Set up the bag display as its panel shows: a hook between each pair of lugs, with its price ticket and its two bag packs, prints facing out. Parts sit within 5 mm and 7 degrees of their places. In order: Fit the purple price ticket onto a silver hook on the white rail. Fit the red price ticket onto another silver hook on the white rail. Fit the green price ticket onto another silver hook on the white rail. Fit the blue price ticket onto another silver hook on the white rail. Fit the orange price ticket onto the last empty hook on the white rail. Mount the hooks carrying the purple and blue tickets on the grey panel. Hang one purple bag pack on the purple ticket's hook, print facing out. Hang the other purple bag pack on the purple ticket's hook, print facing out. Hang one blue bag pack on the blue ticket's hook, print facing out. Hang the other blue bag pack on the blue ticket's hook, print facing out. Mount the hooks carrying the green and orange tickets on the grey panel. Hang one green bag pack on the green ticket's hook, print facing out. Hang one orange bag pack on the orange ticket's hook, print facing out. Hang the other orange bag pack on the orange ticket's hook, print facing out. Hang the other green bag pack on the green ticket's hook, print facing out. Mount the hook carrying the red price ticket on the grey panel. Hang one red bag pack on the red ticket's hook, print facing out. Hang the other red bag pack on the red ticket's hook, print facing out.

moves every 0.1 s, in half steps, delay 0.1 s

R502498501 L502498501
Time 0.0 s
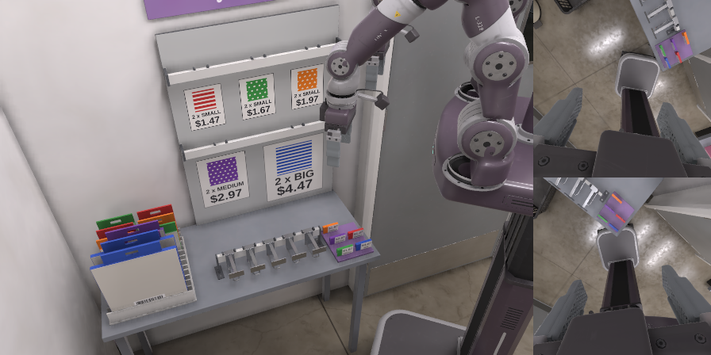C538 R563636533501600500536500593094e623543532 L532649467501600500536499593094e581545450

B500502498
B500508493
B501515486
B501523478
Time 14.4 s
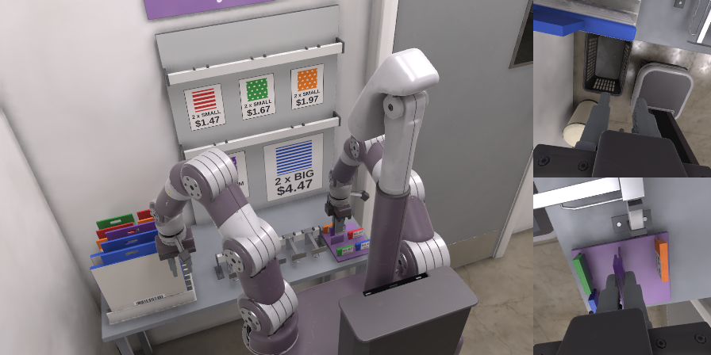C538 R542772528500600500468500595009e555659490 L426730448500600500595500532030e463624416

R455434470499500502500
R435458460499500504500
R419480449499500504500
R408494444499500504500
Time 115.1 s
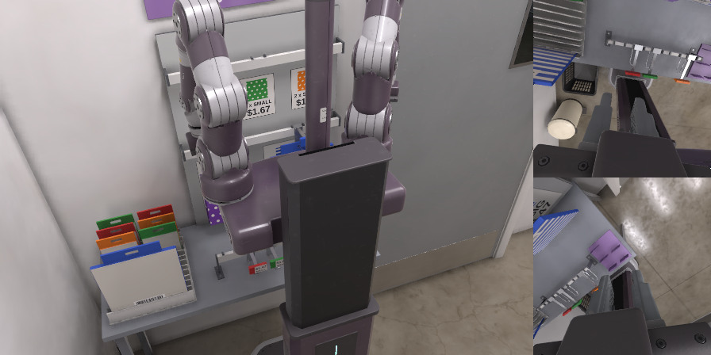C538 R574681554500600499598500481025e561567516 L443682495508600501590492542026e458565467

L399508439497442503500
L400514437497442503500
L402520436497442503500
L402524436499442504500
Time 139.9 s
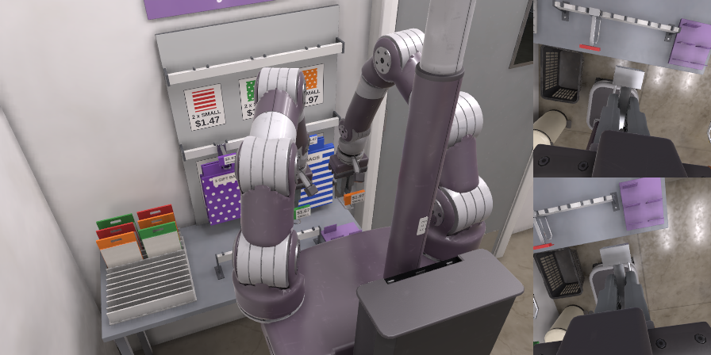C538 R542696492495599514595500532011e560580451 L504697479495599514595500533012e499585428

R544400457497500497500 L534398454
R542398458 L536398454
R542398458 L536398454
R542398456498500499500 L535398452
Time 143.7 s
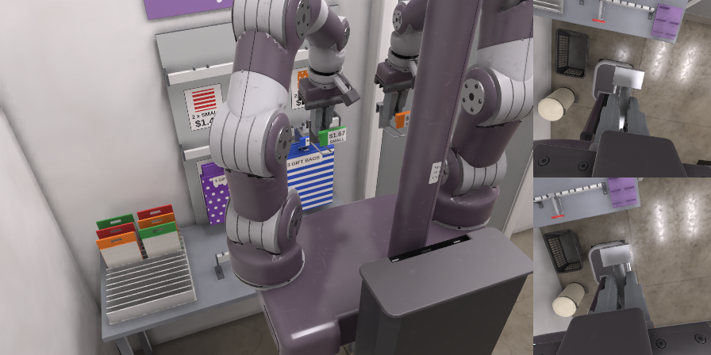C538 R562628474496599512595500532011e579537409 L519629459496599512595500532012e497542395

B524500500
B534500500
B542500501
B549500501
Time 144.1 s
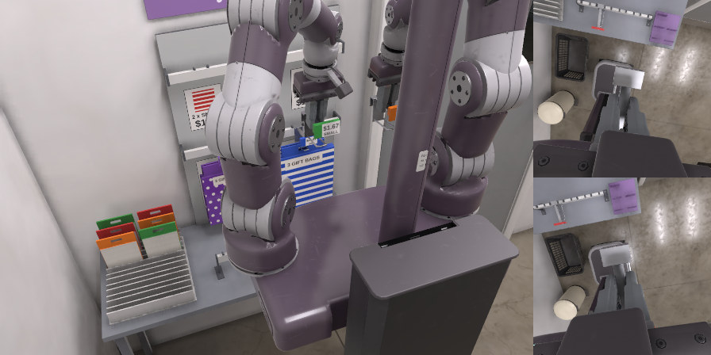C538 R557628486496599512595500533011e575537422 L515629471496599512595500532012e492543408

L497500503 B555500501
B561500500
B565500500
B566500501
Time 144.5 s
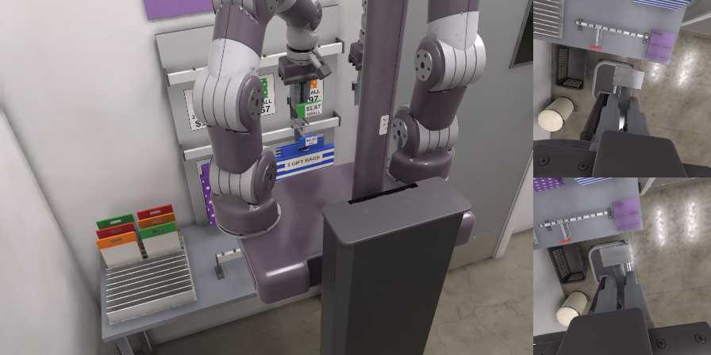C538 R549628510496599512595500533011e567537446 L507629495496599512595500532011e484542432

B566500501
B566500501
B563499500
B560499501
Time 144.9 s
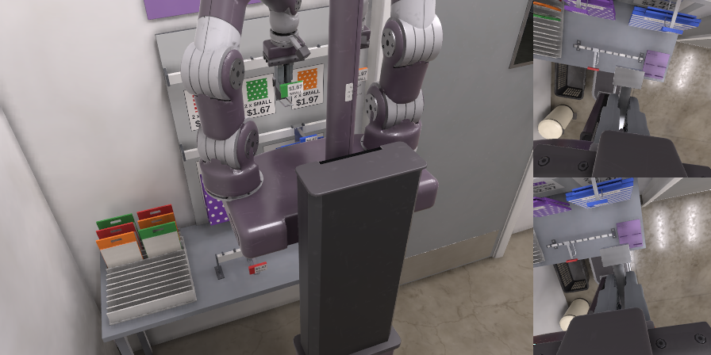C538 R540629537496599511594500533011e558537472 L498629523496599511594500533011e476542458

B555500501
B548500500
B540500500
B532500500
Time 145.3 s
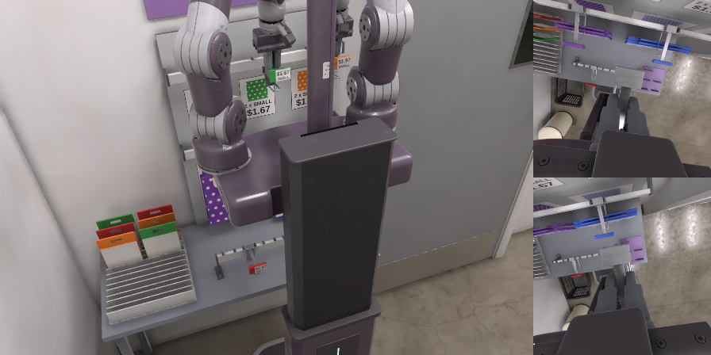C538 R533629557496599511594500533011e552537491 L491629542496599511594500533011e469542477

B522500501
B512500500
hold
hold
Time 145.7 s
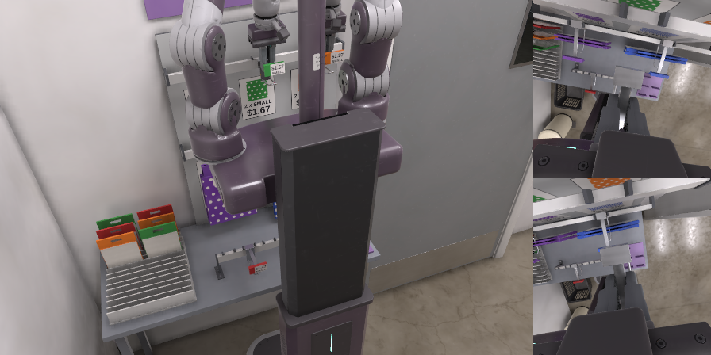C538 R531629563496599511594500533011e550537497 L489629548496599511594500533011e467542483

hold
hold
hold
R495496511502500501500 L495496511502500501500
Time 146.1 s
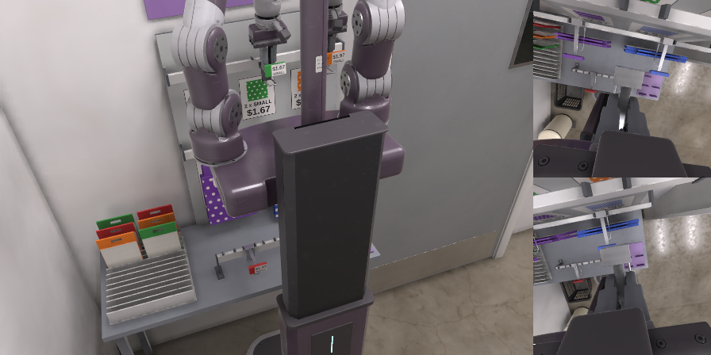C538 R531628562496599512594500533011e550537497 L489629547496599512594500533011e467542483

R492492519504500501500 L492492519504500501500
R490486528508502502500 L489486530508500502500
R489482536512502503500e498502506 L489482538512502503500e504492516
R490484533512502503500 L490482535512502503500e502490513
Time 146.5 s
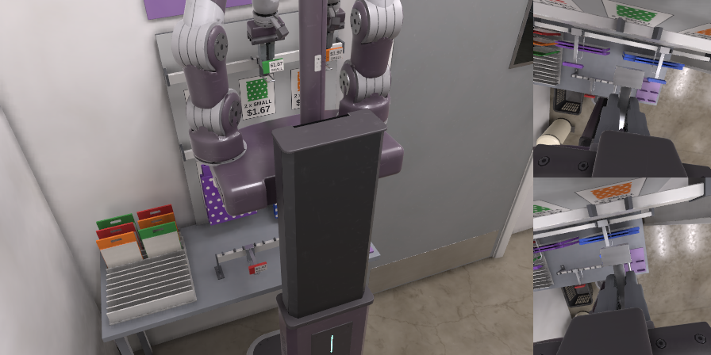C538 R530627567495599515595500532011e549537499 L488627552495599515594500533011e467543484

R493488523508500502500 L493488525508500502500e502494509
R495494511504500501500
L498496501502500501500
hold
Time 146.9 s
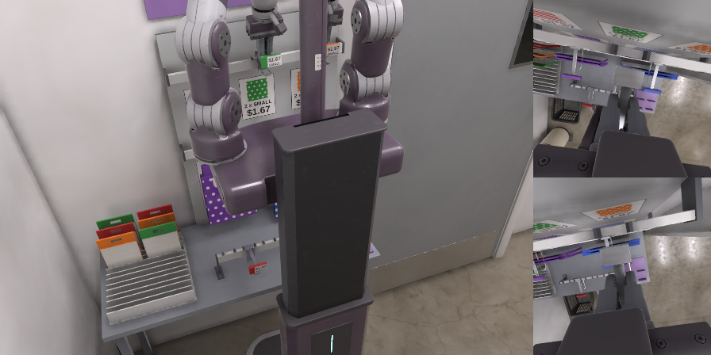C538 R529625572493598520595500532011e549537500 L487625557494598519595500532011e468541487

hold
hold
hold
R495498509 L495500509
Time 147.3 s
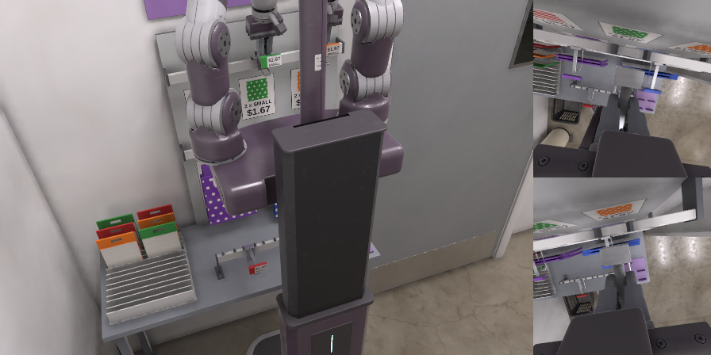C538 R529625572493598520595500532011e549537500 L487625557493598520595500532011e467541486

R492500519 L492502519
R490502526 L490504526
R490506526 L490504528
R492506521 L490508520
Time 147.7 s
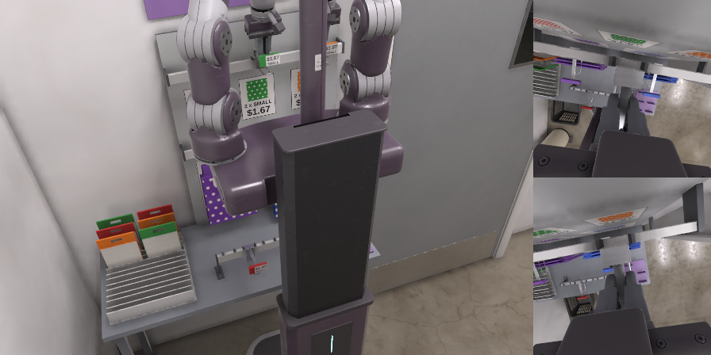C538 R527626576493598520595500532011e548538504 L485626561494598520595500532011e468542489

R495508511 L495510509
R498510501 L498512499
R499514498 L499514498
R499520498 L499518498
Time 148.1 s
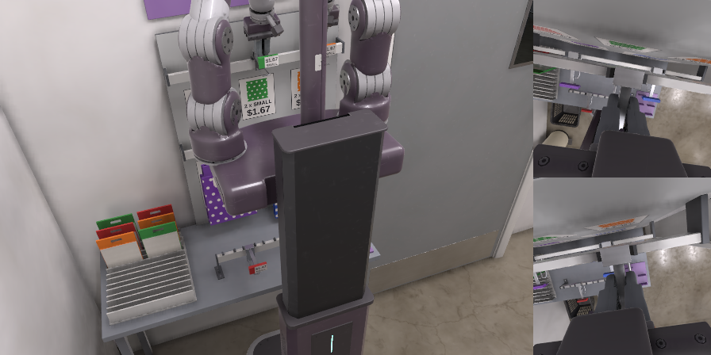C538 R527629578493598520595500532011e547538509 L484629563493598520595500532012e468543493

R498522499 L500520500
R499520498 L499520498
R499516498 L499516498
L499510498
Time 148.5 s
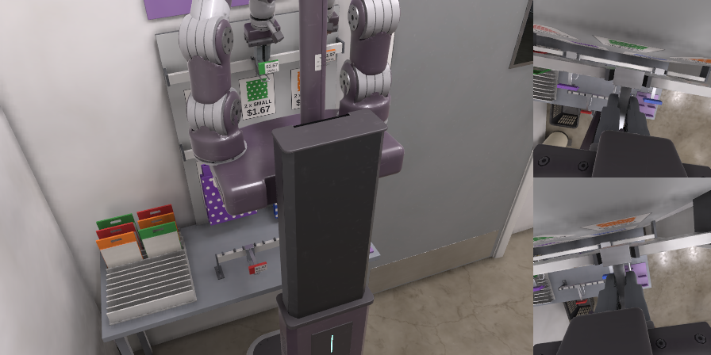C538 R526633578493598520595500532011e546539510 L484633564493598520595500532012e469544494

R501502498
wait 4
R499498498
hold
hold
R499500498500500500514 L501500498500500500515
